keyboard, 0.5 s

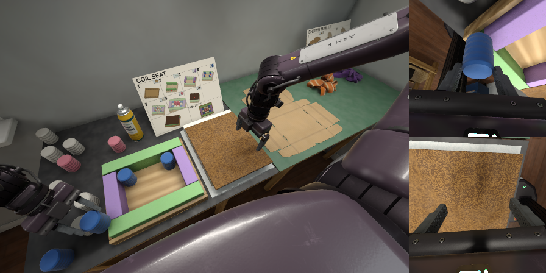R 175 515 374, 0 100 -1, 54 -1 -84, 110. L -336 514 78, 45 88 -17, 34 0 94, 56. Base. Head -25 54. Camera 689, 0 81 59, 100 0 0

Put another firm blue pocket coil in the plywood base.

R> d1 L> d57 w66 x6
